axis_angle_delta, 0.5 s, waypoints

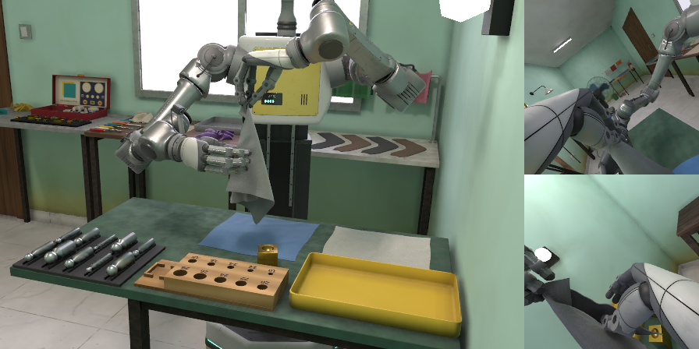R 673 -128 1030, -4 100 -8, 100 4 0, 30, tips 15 28 134, 25 74 135, 7 74 135, -11 74 131. L 625 -122 1147, -16 -39 -91, 36 83 -42, 0, tips 17 -41 135, 25 -50 134, 7 -53 137, -11 -52 132. Base. Camera 1780 -116 1303, -96 3 -28, 2 100 2

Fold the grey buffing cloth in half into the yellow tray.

right position: 0.5 -0.3 -4.0; rotation: -0.64 -0.11 -0.76 0.1; gripper: 3.0; thumb: 0.0 -0.1 0.0; index: 0.0 0.0 0.0; middle: 0.0 0.0 0.0; ring: 0.0 0.0 0.0
left position: 0.0 0.0 0.0; thumb: 0.2 -1.5 -0.5; index: -0.1 0.5 -0.2; middle: -0.1 0.6 -0.3
base: 0.0 0.0 0.0
